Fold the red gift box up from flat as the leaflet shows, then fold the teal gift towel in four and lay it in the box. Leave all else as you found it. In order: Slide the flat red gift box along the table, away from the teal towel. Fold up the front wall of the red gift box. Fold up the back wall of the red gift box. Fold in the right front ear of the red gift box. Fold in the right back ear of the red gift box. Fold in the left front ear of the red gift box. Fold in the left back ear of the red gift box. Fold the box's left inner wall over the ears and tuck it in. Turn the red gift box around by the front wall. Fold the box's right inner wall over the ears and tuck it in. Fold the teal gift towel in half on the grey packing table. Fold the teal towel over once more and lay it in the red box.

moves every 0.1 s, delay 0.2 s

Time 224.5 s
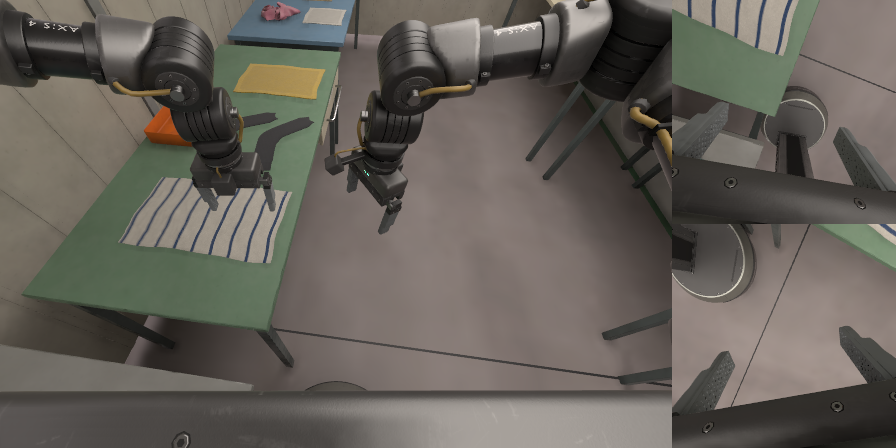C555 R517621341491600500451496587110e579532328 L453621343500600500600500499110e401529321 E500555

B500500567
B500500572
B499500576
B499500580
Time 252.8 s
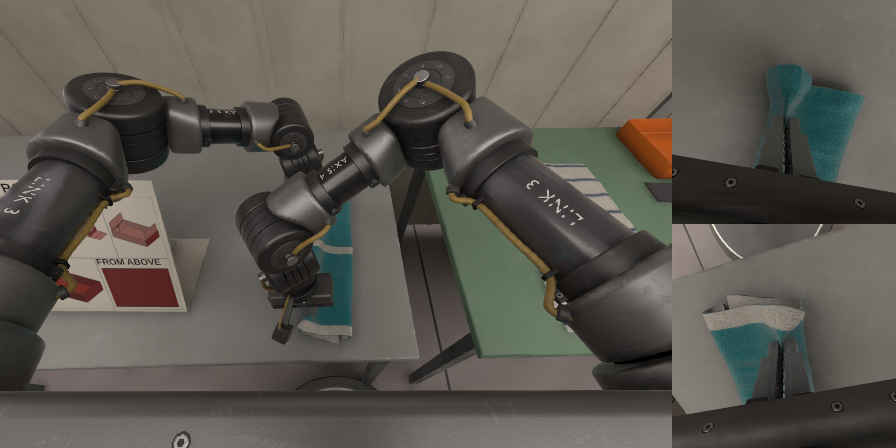C555 R488654299510600500400510500004e528554323 L487653373508595531600491501004e430562330 E500555

R490508499500500499500 L491507499
R494506499e493509496 L493505500
hold
hold
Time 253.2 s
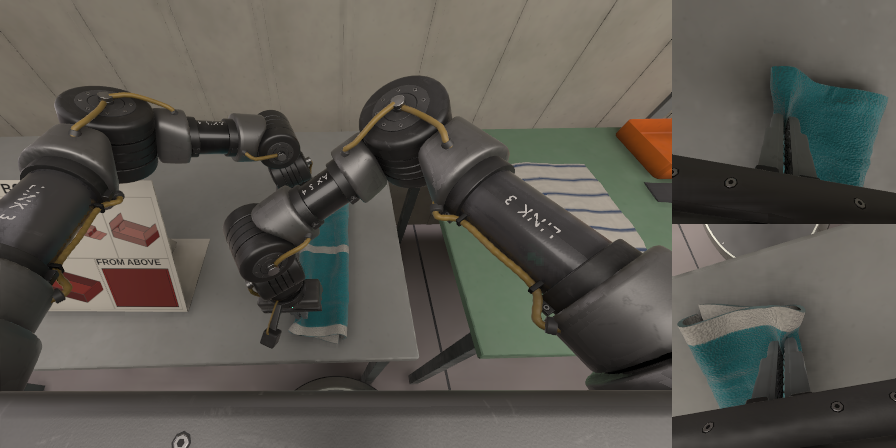C555 R483658299510599500401510500004e523558320 L482658373509595531600490501004e425565330 E500555

hold
hold
hold
R497491500500500503500 L496492500500500503500
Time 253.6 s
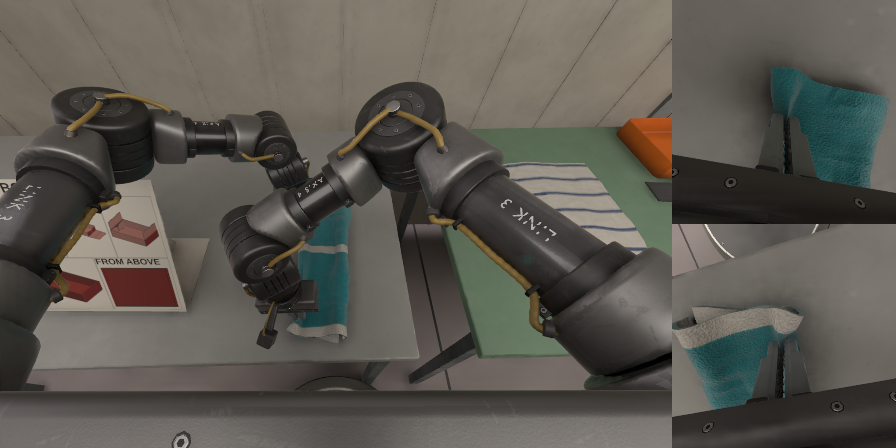C555 R482658299511599500401511500004e522559320 L481658373509595531600490501004e424565329 E500555

R494482500500500506500 L493484500500500505500
R493476500500500508500 L491477500500500507500
R494476500500500507500 L491477499500500508500
R493477500500500506500 L491477499500500506500
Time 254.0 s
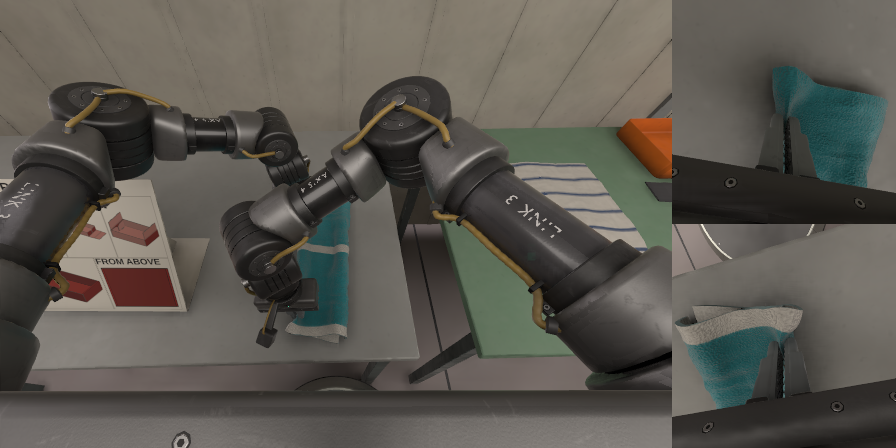C555 R481655299507600500400507500004e524557321 L480655373506595531600493501004e425562330 E500555

R492478500499500505500 L490478499500500504500
R491478499499500504500 L489478500500500503500
R492478499500500503500 L490478500500500503500
R492477499500500503500 L491477500500500503500
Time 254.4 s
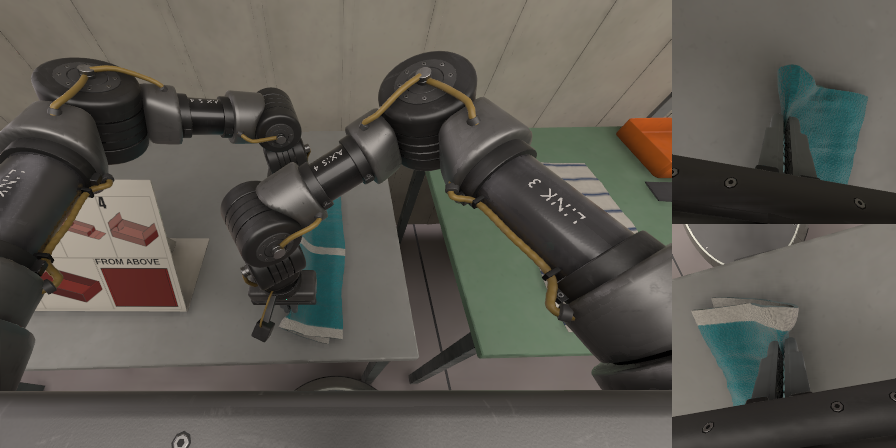C555 R478646299498600500400498500004e528550323 L476646373499595531600501501004e425554330 E500555

R493478500500500504500 L491477500
R492478500500500504500 L491477500499500502500
R493478500500500504500 L490478500499500503500e499480499
R492478499500500504500 L491478500e500473498
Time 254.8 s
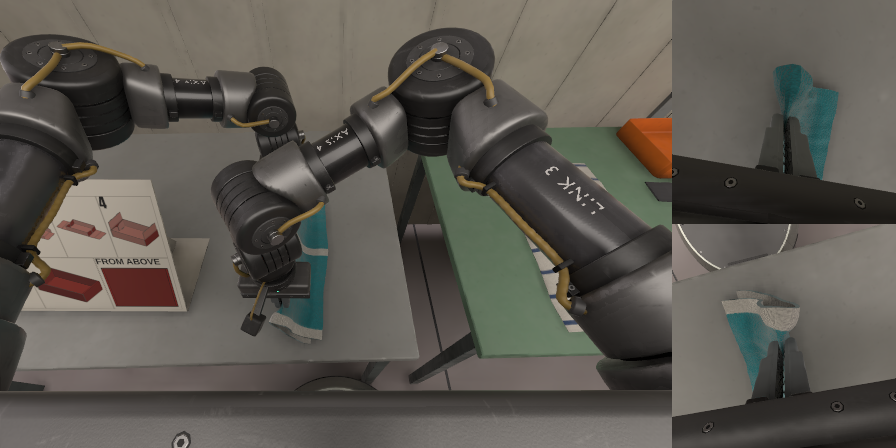C555 R475637299494600500400494500004e530545323 L472637373496595531600504500004e423548330 E500555

R492477500500500504500 L491478499500500503500
R493478499500500504500 L491477499
R493478500500500504500 L491479499500500502500e498480497
R495486500 L493486500500500502500
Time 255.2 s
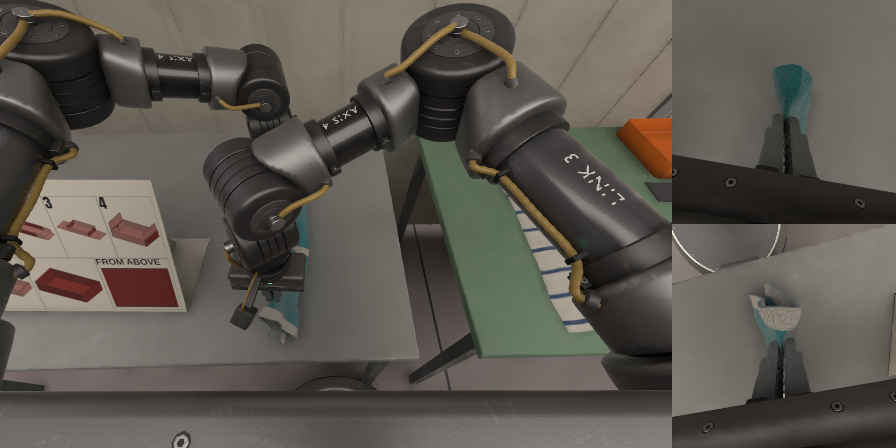C555 R472629299489599500401489500004e531540323 L469629373493595531600507500004e422539329 E500555

R498494500
L500499500
hold
hold
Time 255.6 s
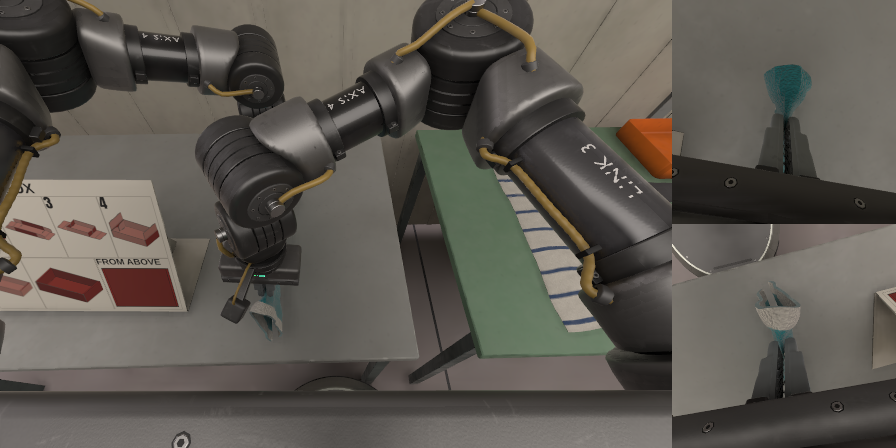C555 R470624299486599500401486500004e532537324 L467624373491595531600509500004e422536329 E500555

hold
hold
hold
hold
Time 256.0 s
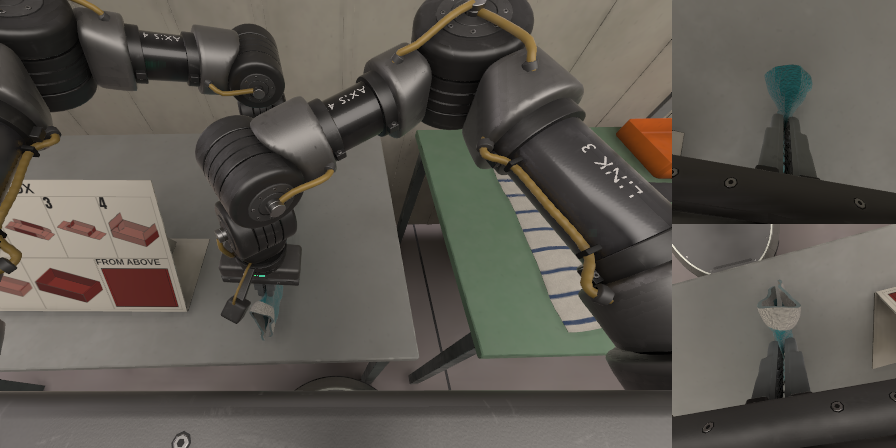C555 R470624299486599500401486500004e532537323 L467624373491595531600509500004e422535329 E500555

L500499499
L500499499
hold
hold
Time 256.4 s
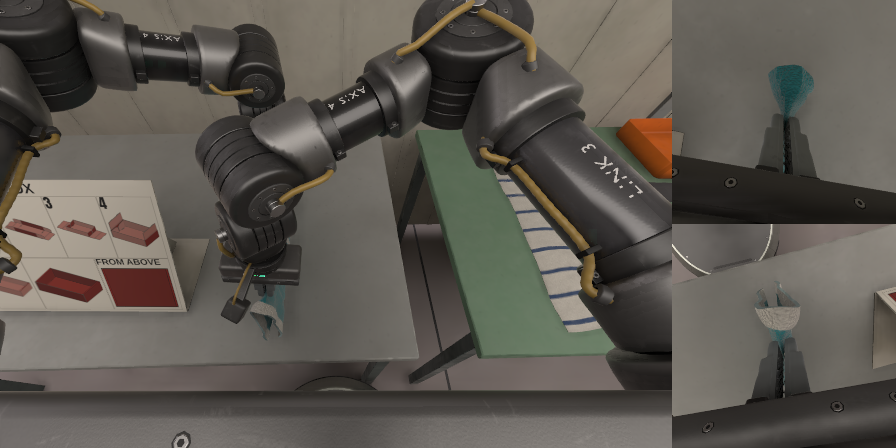C555 R470624299486599500401486500004e532537323 L467624373491595530600509500004e422535329 E500555

hold
hold
hold
hold
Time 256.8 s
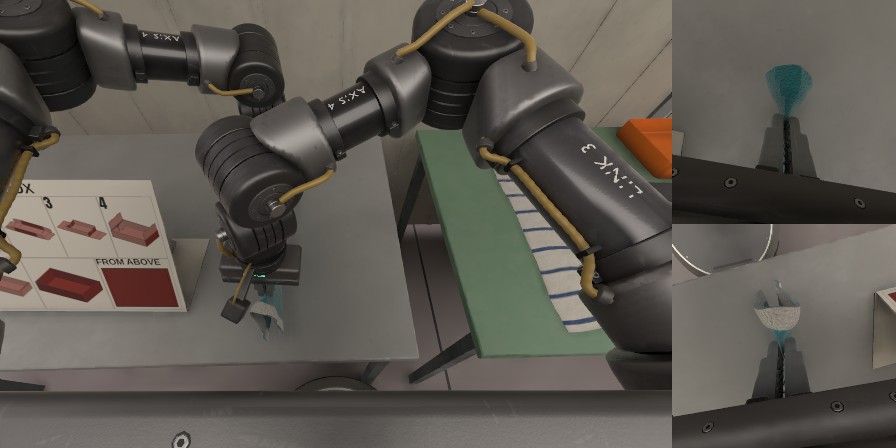C555 R470624299486599500401486500004e532537323 L467624373491595531600509500004e422535329 E500555

R503502500500500501500 L504503500500500501500
R506505500500500502500 L507506500
R509508500 L510508500
R512508500499500503500 L511507501500500501500
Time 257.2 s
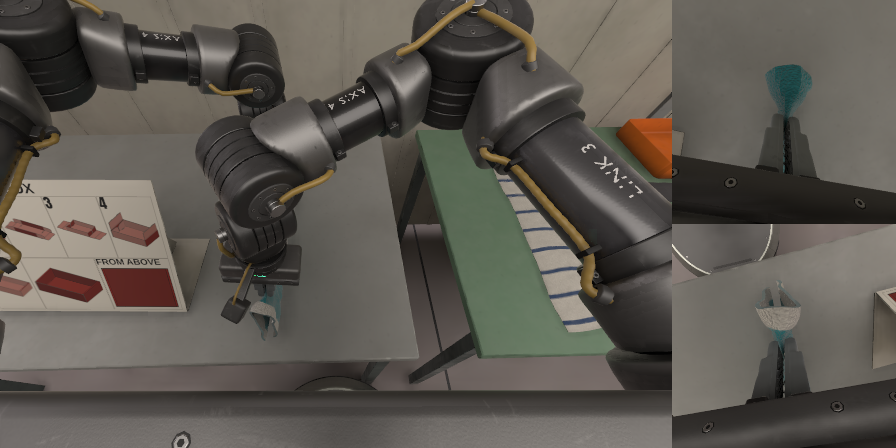C555 R471625299486599500401486500004e534538324 L468625373491595530600509500004e424536329 E500555

R516507500500500504500 L516507500500500502500
R522507500500500505500 L522507500
R527506500500500506500 L527506500500500503500
R528507501499500506500e537508509 L527506501500500503500
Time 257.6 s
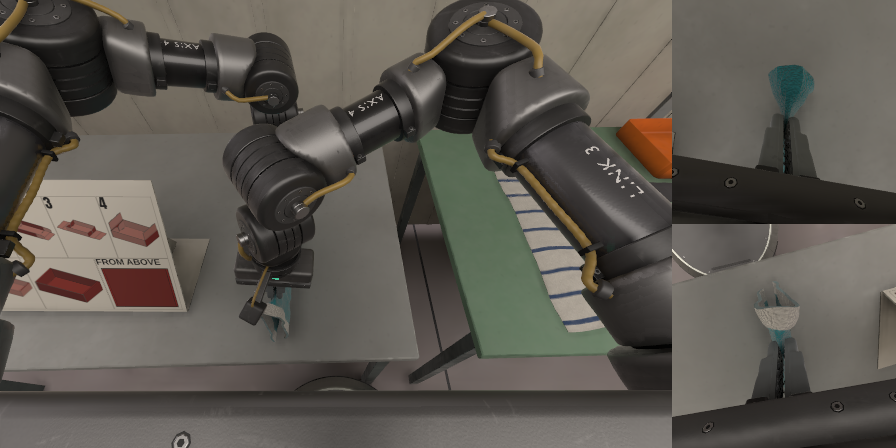C555 R476628299482598500402482500004e541542327 L472628373489595530599511500004e431538330 E500555

R526509501499500508500e540512508 L525509500500500504500
R523512501500500509500e541520507 L523512500501500504500
R521513500500500510500 L521513500501500504500
R521514500500500510500 L521514501500500504500
